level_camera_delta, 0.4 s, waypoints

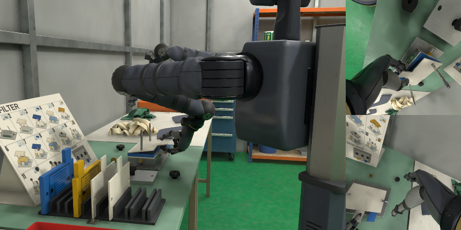R -122 177 1351, 10 98 -17, -91 16 38, 96, tips 15 -12 123, 21 106 124, 4 106 125, -13 107 122, -28 104 102. L -33 318 1229, -82 20 54, -19 -98 6, 14, tips 15 -32 124, 24 -62 126, 6 -62 125, -10 -40 66, -21 -39 60. Base. Camera 398, 0 17 99, 100 -1 0

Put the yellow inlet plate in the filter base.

R500500500500500500500 L517498497500501500499t500500500i500500500m500501500l500500500
